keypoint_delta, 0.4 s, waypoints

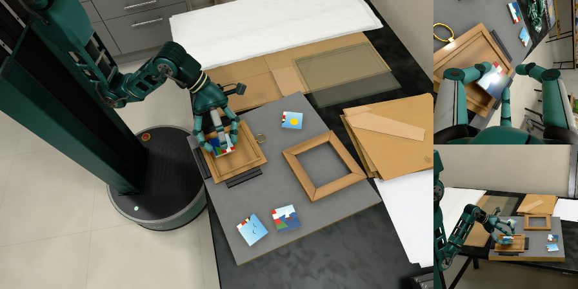R -64 601 329, 21 61 -77, -73 -42 -54, 54, tips 0 -39 152, 25 14 150, -34 20 152. Base. Camera 696, -11 87 48, 99 13 0

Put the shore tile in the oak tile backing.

R483507516489495494512507509t500506499i500499500m507495498
